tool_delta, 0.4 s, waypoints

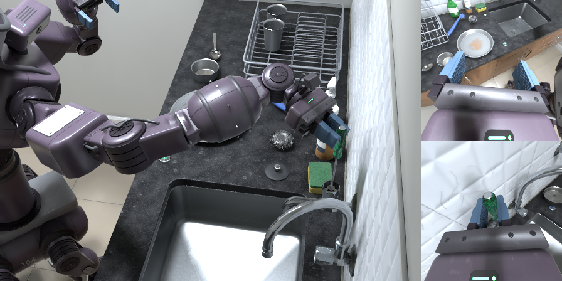R 237 800 834, 66 26 -71, -73 1 -68, 21. L -357 894 1488, 70 37 -61, -69 11 -72, 94. Camera 1210, -2 69 72, 100 3 0

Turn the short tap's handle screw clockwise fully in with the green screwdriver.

R495501505462500508480 L500500501
